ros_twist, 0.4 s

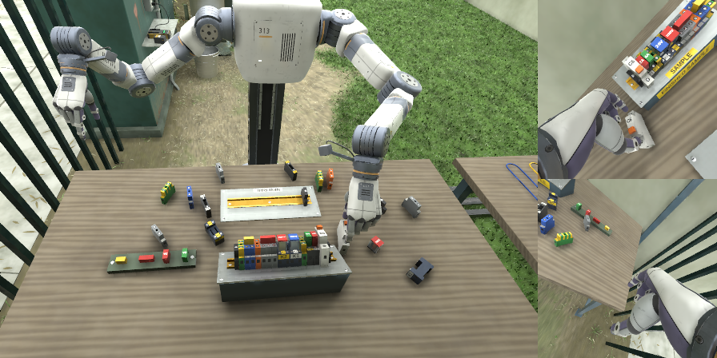R 390 -572 152, 0 0 -100, 99 -12 0, 55, tips 15 -1 125, 15 94 126, 6 44 74, -10 41 66, -21 39 60. L 738 117 79, 0 0 -100, -98 21 0, 37, tips 15 -12 124, 15 -83 126, 6 -44 74, -10 -40 66, -22 -39 60. Base. Camera 1140 -158 693, -68 11 -72, 10 99 5

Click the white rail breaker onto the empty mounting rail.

right_twist: {linear: {x: 0.000, y: 0.000, z: 0.000}, angular: {x: 0.00, y: 0.00, z: 0.00}}
right_gripper: {position: 0.055}
right_thumb: {thumb_x: 0.000, thumb_y: 0.000, thumb_z: 0.000}
right_index: {index_x: 0.000, index_y: 0.000, index_z: 0.000}
right_middle: {middle_x: 0.000, middle_y: 0.000, middle_z: 0.000}
right_ring: {ring_x: 0.000, ring_y: 0.000, ring_z: 0.000}
right_little: {little_x: 0.000, little_y: 0.000, little_z: 0.000}
left_twist: {linear: {x: 0.000, y: 0.000, z: -0.030}, angular: {x: 0.00, y: 0.00, z: 0.00}}
left_gripper: {position: 0.028}
left_thumb: {thumb_x: 0.000, thumb_y: -0.010, thumb_z: 0.000}
left_index: {index_x: 0.000, index_y: 0.015, index_z: 0.000}
left_middle: {middle_x: 0.000, middle_y: 0.000, middle_z: 0.000}
left_ring: {ring_x: 0.000, ring_y: 0.000, ring_z: 0.000}
left_little: {little_x: 0.000, little_y: 0.000, little_z: 0.000}
cmd_vel: {linear: {x: 0.000, y: 0.000}, angular: {z: 0.000}}
